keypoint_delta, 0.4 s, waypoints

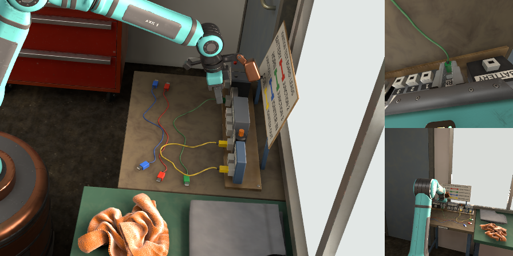R 212 1257 1660, 27 96 0, 2 0 100, 15. Camera 1312, 6 64 76, 100 -10 0

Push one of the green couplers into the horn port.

R499501500503500514502501484
